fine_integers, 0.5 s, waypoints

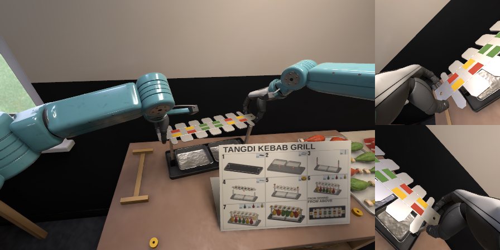R 634 -319 233, 0 0 -100, 97 23 0, 35, tips 15 22 124, 24 72 125, 7 72 125. L 549 38 233, 0 0 -100, -97 -23 0, 35, tips 16 -21 124, 24 -71 126, 6 -71 125. Base. Head -6 36. Camera 154 -9 562, 80 -8 -59, -10 -99 0
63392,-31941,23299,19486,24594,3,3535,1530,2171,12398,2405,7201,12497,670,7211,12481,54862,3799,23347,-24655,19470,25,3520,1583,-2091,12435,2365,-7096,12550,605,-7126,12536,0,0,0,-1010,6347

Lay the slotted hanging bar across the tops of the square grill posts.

68475,-34174,20200,20347,23844,71,2039,1626,3201,12204,2287,6733,12413,638,6641,12348,62623,2088,20208,-23928,20326,1,2086,1710,-3358,12212,2288,-6433,12425,649,-6562,12321,-4,0,-2,-1010,6346
